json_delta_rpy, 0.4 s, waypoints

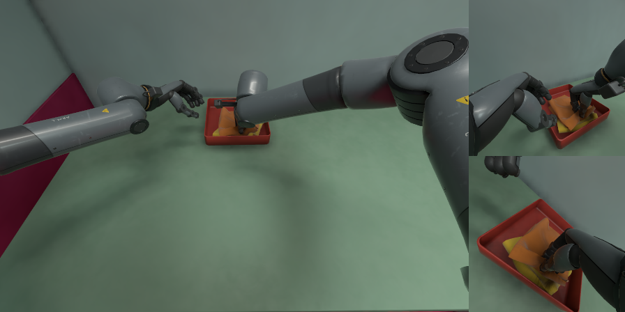R 696 -22 37, -11 -1 -99, 99 8 -11, 0, tips 17 40 125, 24 55 126, 6 55 127, -13 47 121. L 674 114 138, 10 -64 -76, -96 12 -23, 33, tips 17 -22 123, 26 -71 125, 6 -71 125, -15 -71 121. Base. Head 0 49. Camera 129 0 536, 66 0 -75, 0 -100 0

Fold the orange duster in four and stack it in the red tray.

{"right": {"position": {"x": 1.3, "y": -0.2, "z": 13.1}, "rotation": {"roll": 1.7, "pitch": -0.8, "yaw": 0.0}, "thumb": {"thumb_x": 2.0, "thumb_y": 23.4, "thumb_z": -8.4}, "index": {"index_x": -1.0, "index_y": -12.8, "index_z": -5.0}, "middle": {"middle_x": 0.0, "middle_y": -10.7, "middle_z": -5.1}, "ring": {"ring_x": -0.4, "ring_y": -0.1, "ring_z": 0.0}}, "left": {"position": {"x": 0.0, "y": -0.2, "z": 0.1}, "thumb": {"thumb_x": 0.1, "thumb_y": -0.1, "thumb_z": 0.0}, "index": {"index_x": 0.5, "index_y": 0.1, "index_z": 0.0}, "middle": {"middle_x": 0.0, "middle_y": -0.4, "middle_z": -0.1}, "ring": {"ring_x": 0.1, "ring_y": 0.4, "ring_z": -0.1}}, "base": {"forward": 0.2, "left": 0.0, "turn_left": 0.0}}
